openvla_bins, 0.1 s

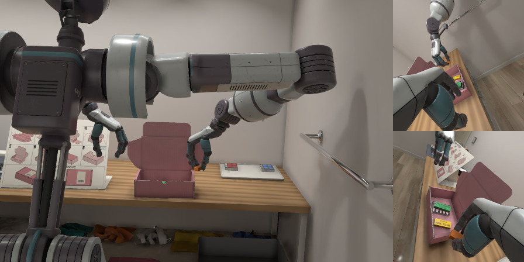R 9 136 1565, -3 99 17, -81 -12 58, 17, tips 21 39 153, 30 76 154, 5 76 154. L -338 82 1504, -4 98 18, -99 -2 -10, 47, tips 21 -24 153, 30 -92 154, 6 -92 154. Base. Camera 1329, 3 -98 -17

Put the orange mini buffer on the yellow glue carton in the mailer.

115 128 128 128 114 126 4 128 128 128 128 128 128 128 128 128 128 128 128 128 128 128 101 128 128 128 128 128 128 128 128 128 128 128 128
